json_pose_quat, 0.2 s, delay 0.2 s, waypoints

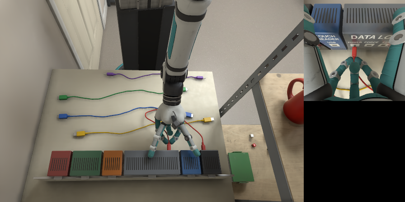R 617 -43 59, 68 -12 -72, -68 -47 -56, 88, tips 0 -125 123, 111 -36 129, 2 10 146, 13 -17 93, -11 0 147. Base. Camera 768 -174 756, -41 13 -90, 19 98 6
{"arm": {"position": [0.617, -0.043, 0.059], "rotation": [0.138, -0.786, 0.494, -0.345], "gripper": 0.088, "thumb": [0.000, -0.125, 0.123], "index": [0.111, -0.036, 0.129], "middle": [0.002, 0.010, 0.146], "ring": [0.013, -0.017, 0.093], "little": [-0.011, 0.000, 0.147]}, "base": [0.000, 0.000, 0.000]}

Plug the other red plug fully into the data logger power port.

{"arm": {"position": [0.634, -0.047, 0.062], "rotation": [0.139, -0.782, 0.497, -0.350], "gripper": 0.086, "thumb": [0.000, -0.124, 0.122], "index": [0.110, -0.036, 0.131], "middle": [0.003, -0.008, 0.138], "little": [0.004, -0.006, 0.141]}, "base": [0.001, 0.000, -0.001]}
